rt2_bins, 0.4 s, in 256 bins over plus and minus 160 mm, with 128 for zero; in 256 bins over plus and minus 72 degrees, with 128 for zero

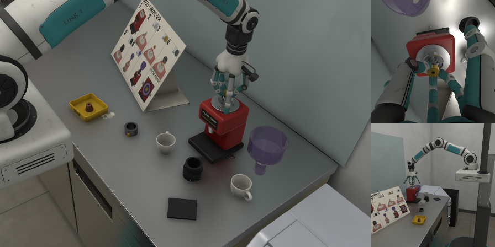R 729 18 235, 0 0 -100, -47 88 0, 19, tips 0 -17 146, 90 -29 145, 11 14 146, -10 14 146, -99 -32 140. Base. Camera -45 -662 975, 50 56 -66, 79 -60 9

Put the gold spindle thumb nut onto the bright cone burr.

0 128 128 127 128 128 49 249 128 128 128 128 128 128 128 128 128 128 128 128 128 128 128 128 128 128
